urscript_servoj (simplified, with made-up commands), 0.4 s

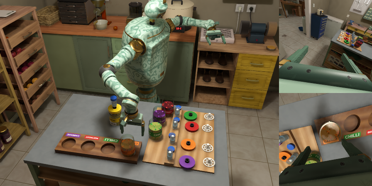R joints 59 91 -57 68 124 -104 -101, 341 -692 152, 0 -1 -100, -94 -35 1, 102. L joints -44 73 52 114 -57 54 -77, 433 375 266, 61 -72 -34, -76 -65 1, 110. Torso joints 340. Base. Camera 939 -1508 1125, -45 68 -58, 84 53 -3
right: servoj([1.0342, 1.5881, -1.0007, 1.1941, 2.1717, -1.8096, -1.7543])
right: rq_move(18)
left: servoj([-0.7691, 1.2697, 0.9042, 1.9865, -0.9959, 0.9363, -1.3353])
left: rq_move(0)
set_torso([0.340])
set_base([0.000, 0.000, 0.0000])

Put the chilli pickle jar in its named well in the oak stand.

right: servoj([1.0265, 1.6007, -0.9677, 1.4427, 2.1745, -1.8515, -1.2079])
set_base([0.000, 0.000, 0.0002])
